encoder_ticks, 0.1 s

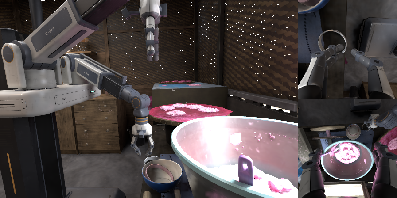R joints 16 113 124 0 -113 -106, 531 -309 1101, 0 0 -100, 0 100 0, 126, tips 0 -75 146, 12 74 147, -12 74 147. L joints -33 67 119 0 -68 34, 464 -103 680, -1 0 -100, -100 0 1, 17, tips 0 18 146, 12 -17 146, -12 -17 147. Torso joints 624. Camera 548 -777 1036, -7 99 -15, 100 6 -4
2231,3334,124,2048,762,841,126,0,-75,146,12,74,147,-12,74,147,1669,2813,119,2048,1278,2430,17,0,18,146,12,-17,146,-12,-17,147,624

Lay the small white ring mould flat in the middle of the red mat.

2231,3334,124,2048,762,841,126,0,-75,146,12,74,147,-12,74,147,1671,2804,123,2048,1286,2428,17,0,18,146,12,-16,147,-12,-17,147,624
